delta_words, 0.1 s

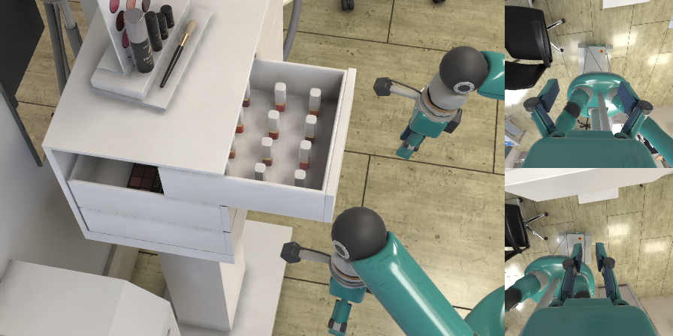R 233 1219 791, -24 97 6, 30 1 95, 24. L 106 1192 482, 0 100 0, 35 0 94, 96. Camera 1332, -3 85 52, 100 4 0

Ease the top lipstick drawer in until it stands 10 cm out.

R left 20 down 26 away 15 tipaway 3 ccw 2 tipleft 9 close 23 L right 0
